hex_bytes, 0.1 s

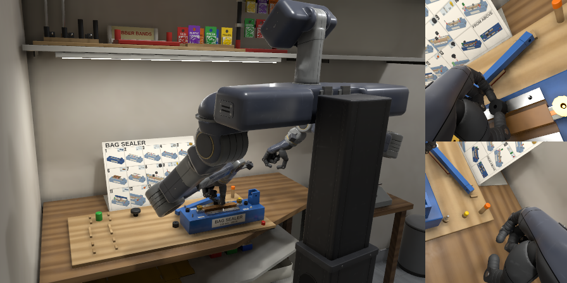R 280 478 1427, -1 100 0, -89 -1 47, 10, tips 17 30 107, 18 65 108, 7 44 74, -10 40 66, -22 39 60. L 31 575 1272, 0 100 -1, 57 -1 -82, 9, tips 19 -30 106, 18 -63 108, 6 -43 66, -10 -40 58, -21 -40 53. Base. Camera 657, 1 25 97, 100 -3 0

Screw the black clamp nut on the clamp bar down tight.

800800800800800800E548008008008008008008008008008008008008008008008017F880580A8078DFFFF8008008008008008008008007EE8008008007FA7F17F2800800800
